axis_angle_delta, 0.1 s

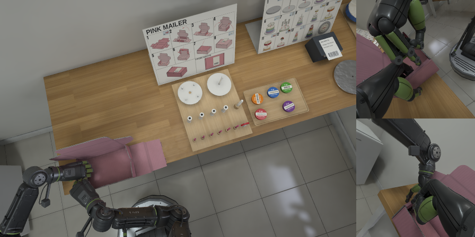R 452 81 93, 35 22 -91, 79 45 41, 0, tips 21 44 80, 18 47 124, 6 44 75, -10 40 66, -22 39 60. L 506 87 27, 1 7 -100, 18 98 7, 22, tips 15 -29 124, 21 -66 125, 4 -66 125, -13 -66 121, -27 -68 109. Base. Camera 381 -335 1050, 21 -8 -97, -35 -94 0

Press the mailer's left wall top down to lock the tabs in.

right position: 0.0 0.0 0.0; thumb: 0.1 0.0 0.1; index: 0.0 0.0 0.0; middle: 0.0 0.0 0.0; ring: 0.0 0.0 0.0; little: 0.0 0.0 0.0
left position: -0.1 0.0 0.0; gripper: 2.3; thumb: 0.0 0.0 0.0; index: 0.0 0.0 0.0; middle: 0.0 0.0 0.0; ring: 0.0 0.0 0.1; little: 0.0 0.0 0.0
base: 0.0 0.0 0.0
